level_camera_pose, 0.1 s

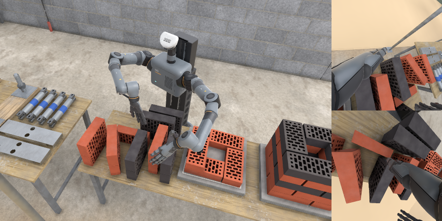R -167 1102 953, -26 56 -79, 50 77 39, 28, tips 58 103 74, 33 142 97, 6 153 101, -22 144 97. L 2 1091 777, -57 45 69, 37 -61 70, 28, tips 58 -103 74, 33 -143 97, 6 -153 102, -22 -144 97. Base. Camera 1455, 3 72 69, 100 -5 0
R458775488474556421550577539028t500500500i500500500m500500500r500500500 L500773444443545569537439570028t500500500i500500500m500500500r500500500 B500500500

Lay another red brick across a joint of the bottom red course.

R459775488475556421550577539028 L501773444443545569537439570028t500500499 B500500492
